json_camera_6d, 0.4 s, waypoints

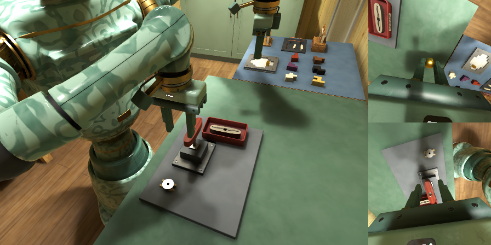R -9 14 499, 7 74 67, -91 -23 35, 42. L 231 -219 697, 7 74 67, 29 -65 70, 23. Base. Camera 1368, -6 -74 -67
{"right": {"position": [-0.009, 0.014, 0.499], "rotation": [-0.407, 0.637, -0.654, -0.911, -0.226, 0.346], "gripper": 0.042}, "left": {"position": [0.231, -0.219, 0.697], "rotation": [-0.955, -0.145, 0.260, 0.290, -0.654, 0.699], "gripper": 0.023}, "base": [0.000, 0.000, 0.000]}

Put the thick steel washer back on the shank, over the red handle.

{"right": {"position": [-0.043, 0.090, 0.497], "rotation": [-0.407, 0.636, -0.655, -0.911, -0.229, 0.344], "gripper": 0.042}, "left": {"position": [0.231, -0.220, 0.697], "rotation": [-0.955, -0.145, 0.260, 0.290, -0.655, 0.698], "gripper": 0.000}, "base": [0.000, 0.000, 0.000]}
